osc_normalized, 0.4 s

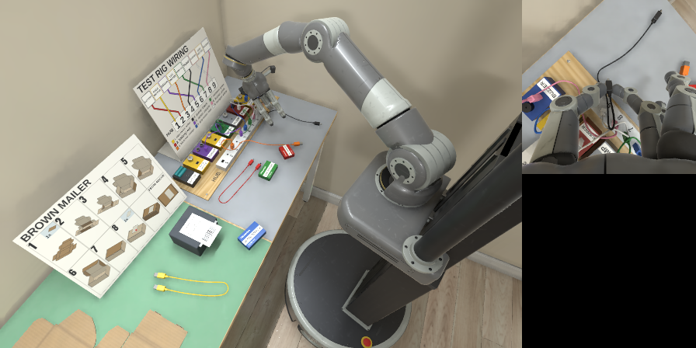R 692 -198 883, -24 -40 -89, -86 51 0, 7, tips 0 -16 176, 30 100 174, 0 15 178, -30 100 174. Base. Camera 64 595 1777, 37 -44 -82, -76 -65 0

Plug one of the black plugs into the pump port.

[-0.169, 0.207, 0.258, 0.530, -0.386, -0.421, 1.00, 0.000, 0.103, -0.057, 0.000, -0.029, 0.014, 0.000, -0.143, -0.093, 0.000, -0.025, 0.013, 0.000, 0.000, -0.001]
